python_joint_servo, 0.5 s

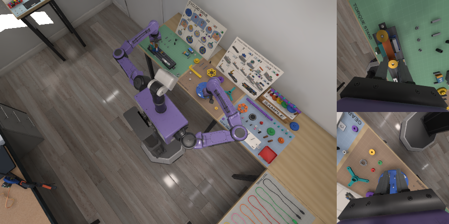R joints 96 35 92 114 -45 -114 56, 411 -65 138, 0 0 -100, -88 48 0, 21. L joints 127 98 58 94 -54 -118 -76, 399 580 98, 0 0 -100, 92 -40 0, 28. Torso joints 700. Base. Camera -97 -330 1374, 16 27 -95, 80 -60 -4
right.servo_j([1.684, 0.611, 1.605, 1.996, -0.789, -1.985, 0.971])
right.gripper.move(0.021)
left.servo_j([2.222, 1.707, 1.020, 1.645, -0.949, -2.066, -1.330])
left.gripper.move(0.028)
torso.move(0.700)
base.move(0.000, 0.000, 0.000)

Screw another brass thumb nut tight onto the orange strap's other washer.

right.servo_j([1.684, 0.613, 1.605, 2.000, -0.789, -1.984, 0.972])
left.servo_j([2.219, 1.749, 1.043, 1.734, -0.941, -2.103, -1.258])
base.move(0.000, 0.000, -0.001)
